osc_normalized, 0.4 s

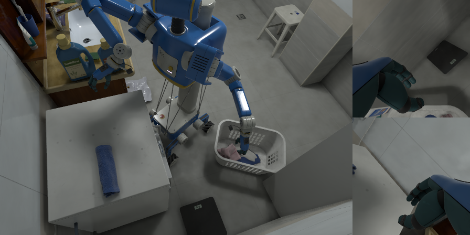R 505 -81 1029, 31 -6 -95, 93 -18 31, 35, tips 15 22 125, 21 71 125, 4 72 126. L 40 573 657, -12 -21 -97, -46 -85 24, 36, tips 15 -21 124, 21 -72 125, 4 -72 125. Base. Camera 738 655 1909, -38 -34 -86, -72 70 4

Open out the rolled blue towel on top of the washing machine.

[0.002, 0.001, -0.001, 0.000, 0.000, 0.000, 0.27, 0.000, 0.000, 0.000, 0.000, 0.000, 0.000, 0.000, 0.000, 0.000, 0.483, 0.052, 0.338, 0.050, -0.029, -0.206, 0.25, 0.000, 0.000, 0.000, 0.000, 0.000, 0.000, 0.000, 0.000, 0.000, 0.000, 0.000, 0.000]
